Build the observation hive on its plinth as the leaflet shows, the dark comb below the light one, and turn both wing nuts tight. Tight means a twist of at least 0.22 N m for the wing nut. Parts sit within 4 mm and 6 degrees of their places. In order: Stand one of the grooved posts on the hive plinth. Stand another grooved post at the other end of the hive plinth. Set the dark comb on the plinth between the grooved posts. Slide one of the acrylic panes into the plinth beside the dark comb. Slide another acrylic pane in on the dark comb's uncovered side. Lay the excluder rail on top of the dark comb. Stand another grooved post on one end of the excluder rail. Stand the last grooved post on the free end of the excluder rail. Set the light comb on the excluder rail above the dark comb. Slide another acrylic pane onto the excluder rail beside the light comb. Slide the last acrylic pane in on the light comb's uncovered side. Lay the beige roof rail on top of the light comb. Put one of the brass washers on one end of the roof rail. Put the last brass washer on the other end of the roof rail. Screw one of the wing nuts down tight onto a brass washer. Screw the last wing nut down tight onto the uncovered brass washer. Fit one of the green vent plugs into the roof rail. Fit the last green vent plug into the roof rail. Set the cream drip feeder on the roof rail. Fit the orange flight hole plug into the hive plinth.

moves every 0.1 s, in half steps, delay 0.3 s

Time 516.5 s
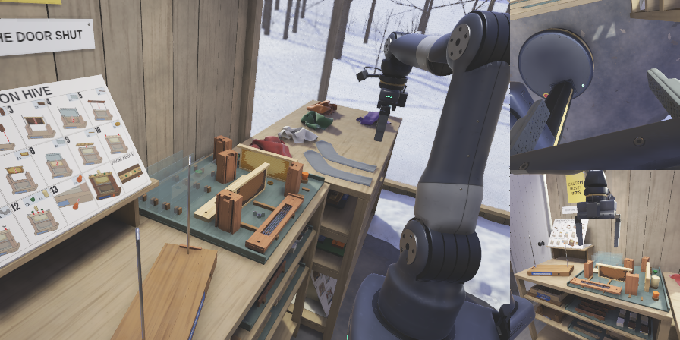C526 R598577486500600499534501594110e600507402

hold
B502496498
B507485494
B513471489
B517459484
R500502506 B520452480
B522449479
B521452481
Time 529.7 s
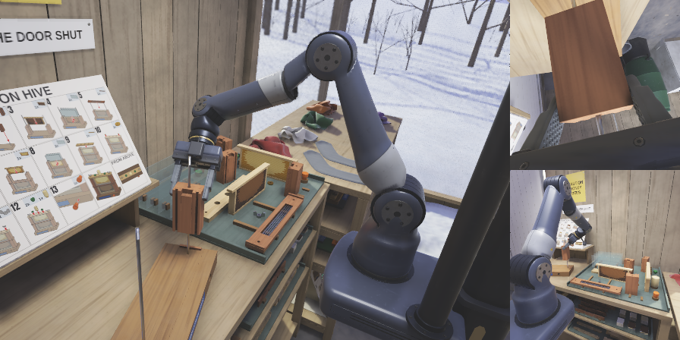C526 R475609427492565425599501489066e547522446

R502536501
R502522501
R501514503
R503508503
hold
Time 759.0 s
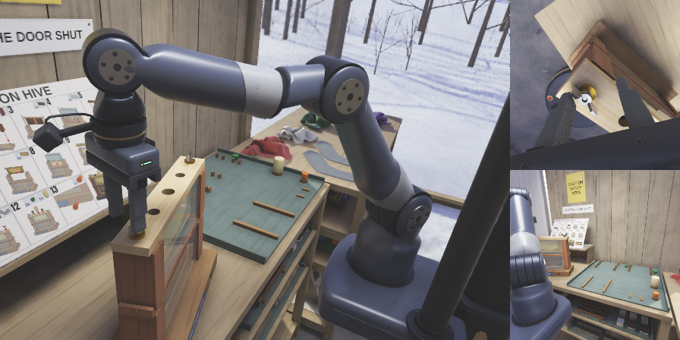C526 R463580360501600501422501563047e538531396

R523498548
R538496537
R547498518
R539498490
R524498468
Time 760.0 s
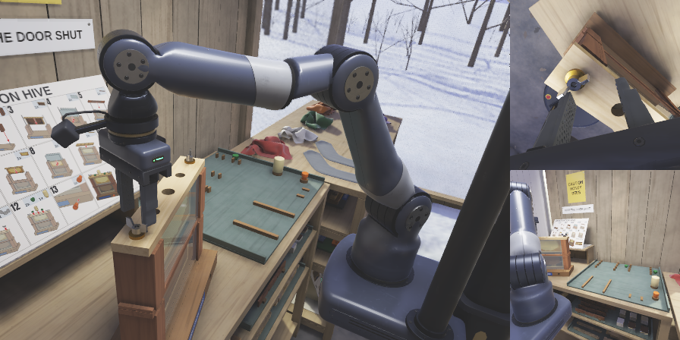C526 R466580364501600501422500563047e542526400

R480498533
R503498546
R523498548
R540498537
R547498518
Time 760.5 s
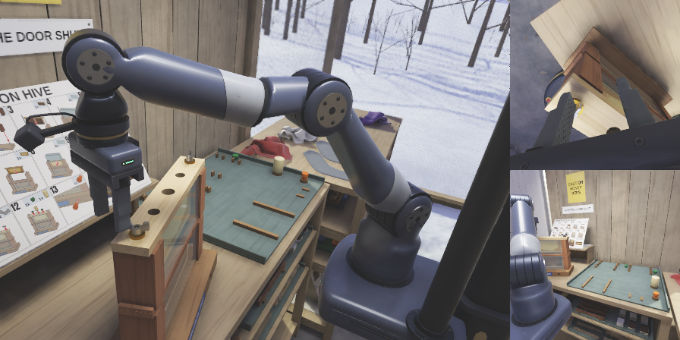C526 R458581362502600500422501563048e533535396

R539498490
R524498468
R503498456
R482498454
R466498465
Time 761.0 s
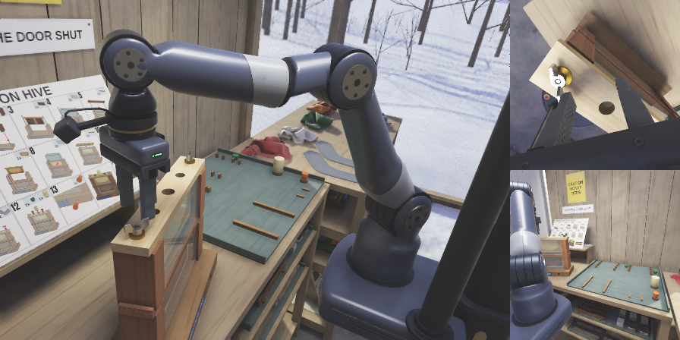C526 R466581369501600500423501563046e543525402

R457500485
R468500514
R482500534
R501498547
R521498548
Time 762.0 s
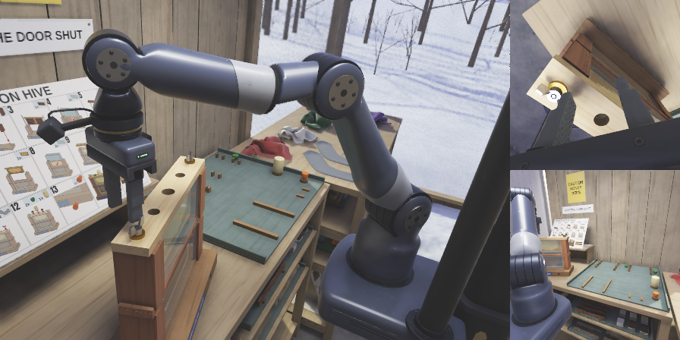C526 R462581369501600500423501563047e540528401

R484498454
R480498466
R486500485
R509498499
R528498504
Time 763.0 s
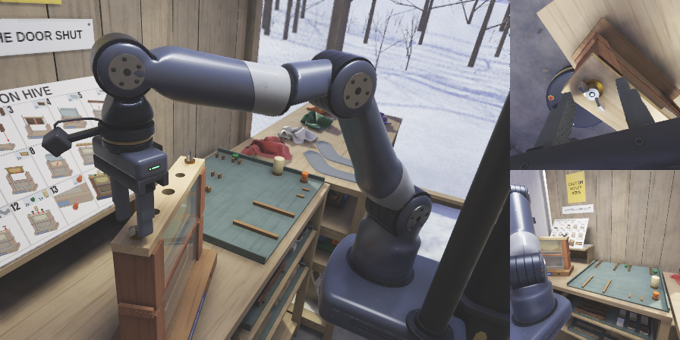C526 R467581360501600500422501563047e542527398

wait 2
R502504501499500502500
R503506499499500502460
R503504499499500502460
R502500501500500500460
hold
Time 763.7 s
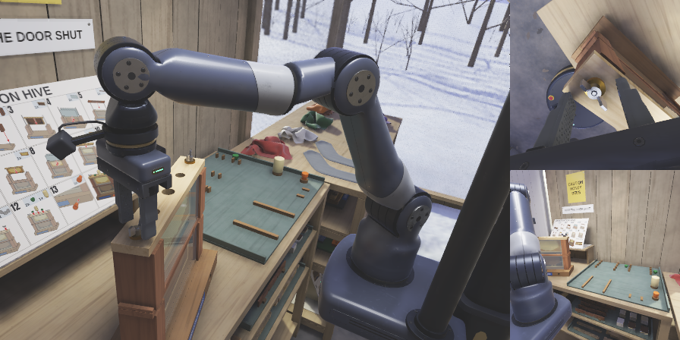C526 R468582360501600500422501563047e543526398

hold
R503498503500500500460
R503498503500500500466
hold
hold
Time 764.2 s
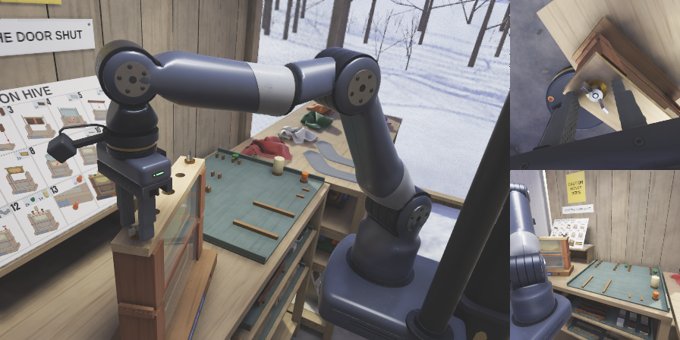C526 R468583359501600500422500563034e543526398

hold
R502500501500506500500
R502500501500542500500
R502500501500578500500
R502500501500594500500
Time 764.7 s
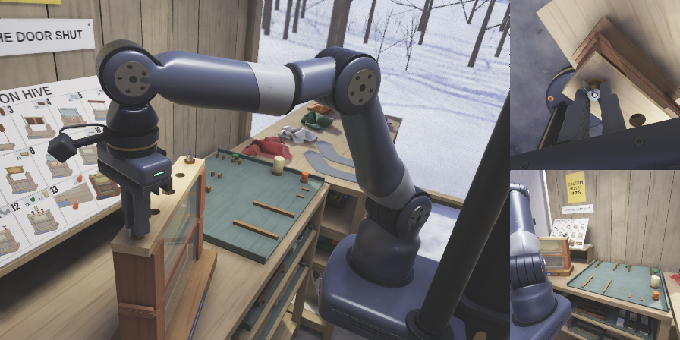C526 R468583360501600500422500563014e543526398

R502500501500598500500
R502500501500598500500
R502500501500596500500
R501498503500596500500
R501498503500598500500
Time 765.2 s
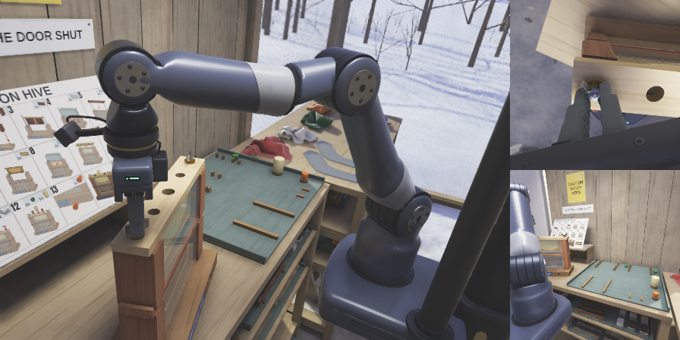C526 R468583360501600500480500598014e543526398

R501498503500598500500
R501498503500598500500
R503498503500598500500
R503498503500596500500
R503498503500578500500
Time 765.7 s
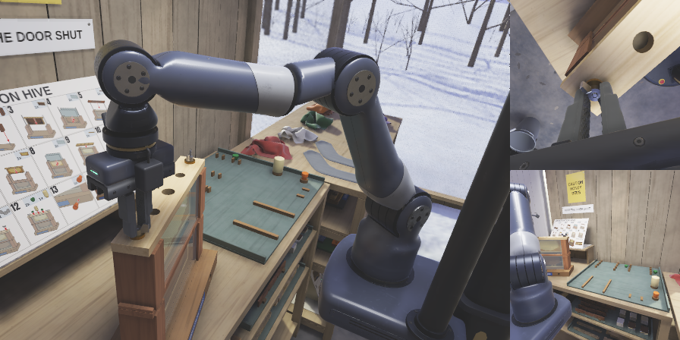C526 R468583359501600500566499575014e543527398

R503498503500556500500
R503498503500530500500
hold
hold
R503498503502500501514
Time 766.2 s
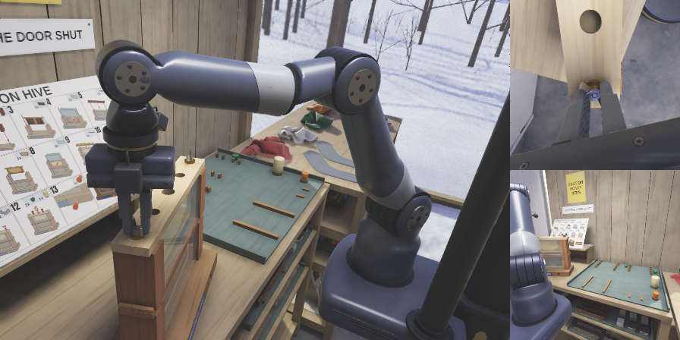C526 R468583359501600500599499510014e543526398

R503498503502496501500
hold
hold
hold
hold
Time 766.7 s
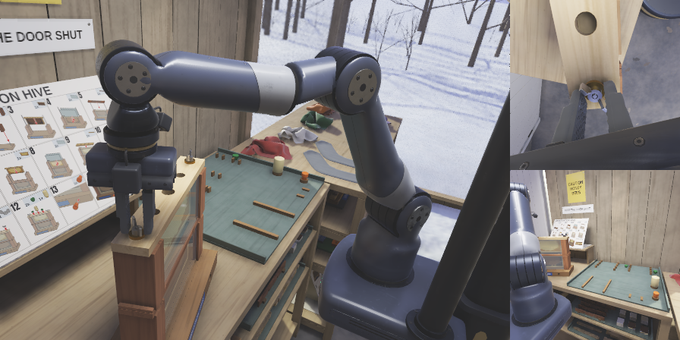C526 R468583360500600500600500508027e543526398

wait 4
R503498503
hold
hold
hold
R502480501
R504462501
R503460503
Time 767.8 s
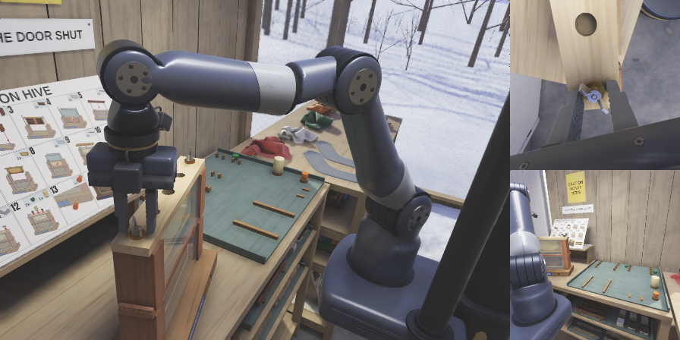C526 R468583360500600500600500508028e544526398

R502466511
R499476538504498506500
R498486567507498511516
R497490601510498514500
R495490623513498517500
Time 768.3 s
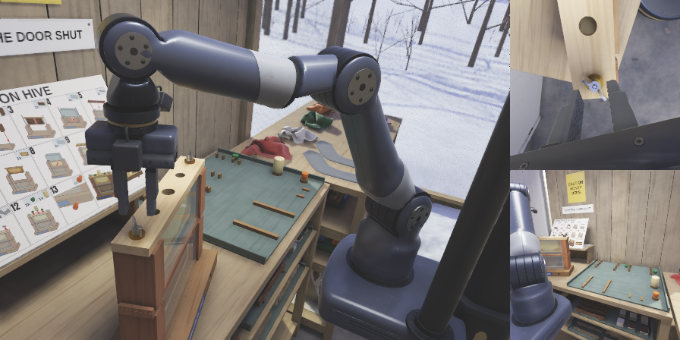C526 R468575362500600501600500509028e543526398

R494492631514496520500
R493494635514496522500
R494494638514498522500
R494494633514498522500
R494494633514496520500
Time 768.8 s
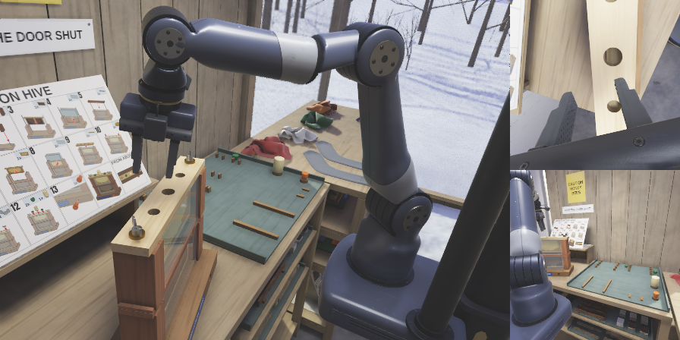C526 R466573392484598511598514513044e555516410

R494496638514496520500
R496500634512498519500
R496508634511498517500
R496516632511496510500
R497524630510496508500
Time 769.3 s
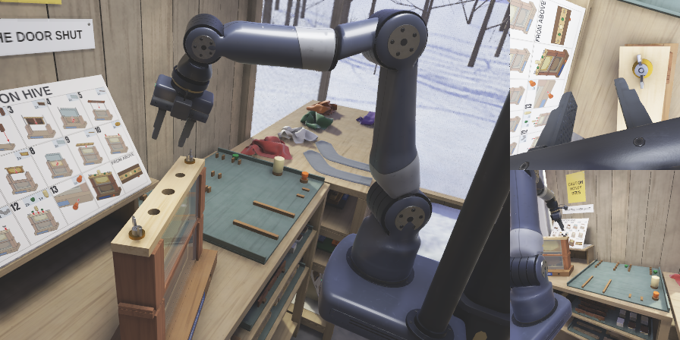C526 R464572429465591522593531518044e568510421

R496532628507498505500
R498542626506498500500
R499550625506498496500
R500556621503498491500
R500562616502498488500
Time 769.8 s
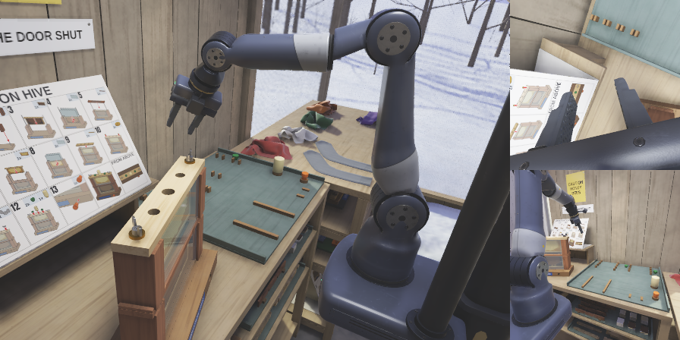C526 R463579464458587527590536524044e569510429

R501566613503498486500
R503568613503496484500
R503570613501496484500
R503568611501498485500
R504568609503498486500
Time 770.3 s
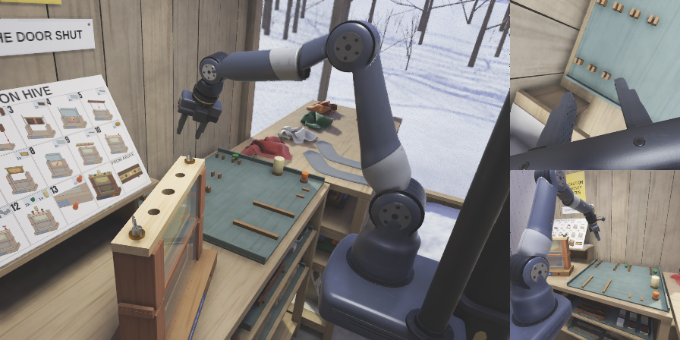C526 R463596497467590528593526527044e556516442

R504568609505498485500
R502572609503498484500
R502576604503498486500
R503580601505498487500
R503584590506498489500
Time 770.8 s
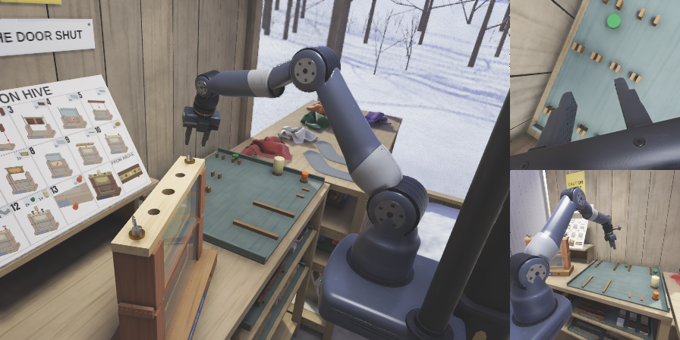C526 R463615527480594529595511530044e542533461

R500582572505498493500
R499566544504498495500
R499546521
R500520506
hold
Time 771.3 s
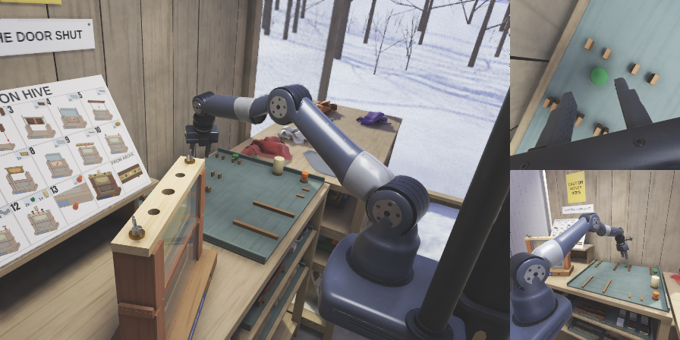C526 R463638552489594531595500532044e532559478

hold
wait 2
R501498498
R499498496
hold
hold
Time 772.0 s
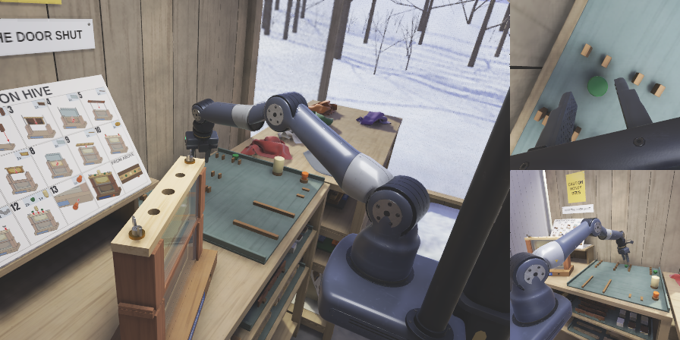C526 R463642553490594532595500533044e531565480

hold
R502512501
R501528503
R501544504
R501550504
R501540504
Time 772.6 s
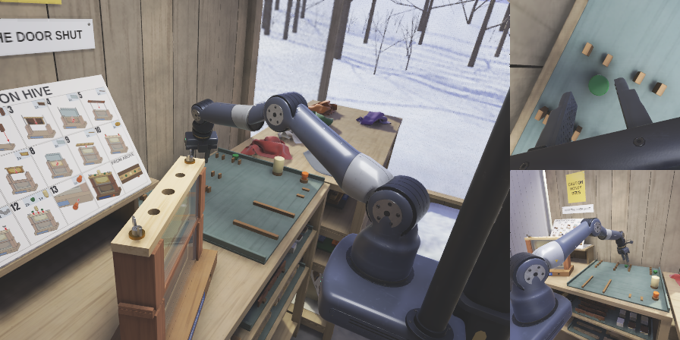C526 R463643553489594532595500533044e531566480

R501522503
R502508501
hold
hold
R501498498500500500460
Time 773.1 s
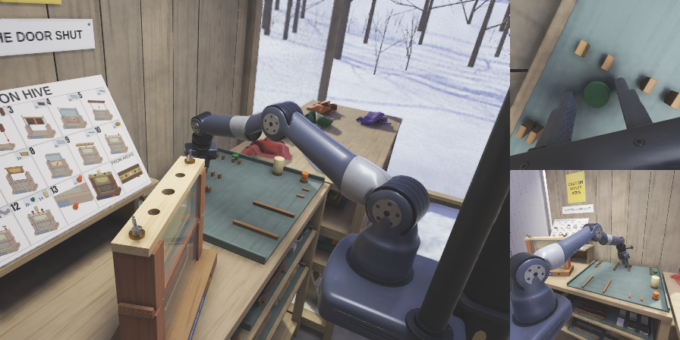C526 R463654554490594532595499533044e529572482

R501498498500500500460
R503498499500500500460
R503498499
hold
hold
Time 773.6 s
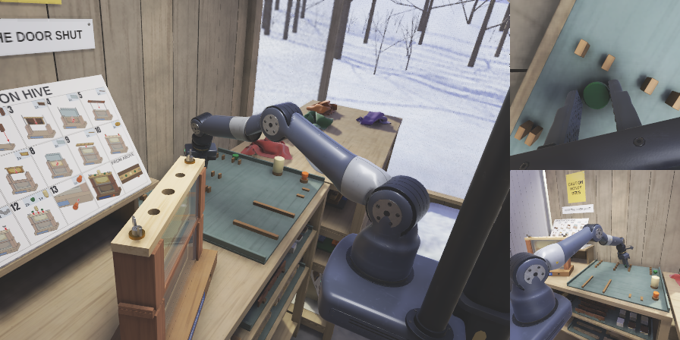C526 R462655554490594532595499533028e529573482

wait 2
R502482501
R503466499
R505460491
R507462479500502500500
R515450458500504500500
R524438438500504500500
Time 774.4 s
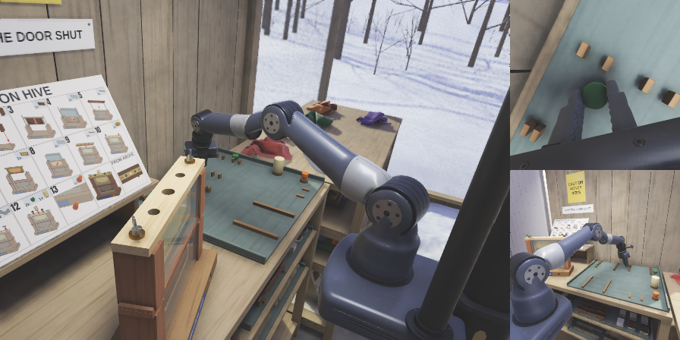C526 R463651554490594532595500533027e530571482

R530424419500506500500
R532422407498508499500
R534420404498508499500
R536420404499508497500
R536420402499508497500
